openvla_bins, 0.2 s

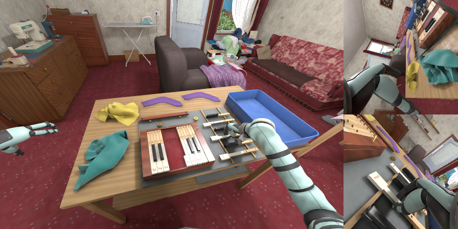R 292 113 646, -5 69 72, -24 -71 66, 8, tips 13 30 105, 17 50 105, 4 50 105. L -410 81 377, -23 31 92, -65 66 -38, 81, tips 13 10 103, 18 -89 104, 3 -90 105. Base. Head -12 33. Camera 547, 4 -73 -69

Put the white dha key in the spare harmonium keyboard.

128 128 128 128 128 128 0 128 128 128 128 128 128 128 128 128 128 128 128 128 128 128 255 128 128 128 128 128 128 128 128 128 128 128 128 128 128
